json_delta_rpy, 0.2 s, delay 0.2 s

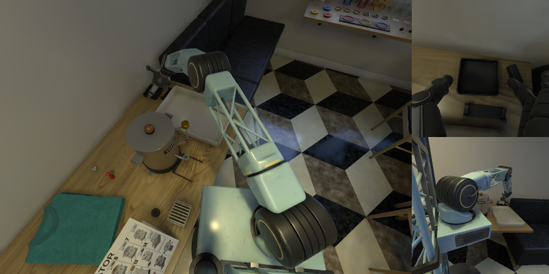R 865 619 58, 18 54 -82, 96 -27 3, 121, tips 0 -73 176, 30 124 157, 0 71 179, -30 125 157. Base. Camera 7 209 926, 50 4 -86, 8 -100 0

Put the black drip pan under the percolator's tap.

{"arm": {"position": {"x": 0.1, "y": -0.2, "z": -8.8}, "grip": 0.75, "middle": {"middle_x": 0.0, "middle_y": -1.4, "middle_z": 0.0}}}
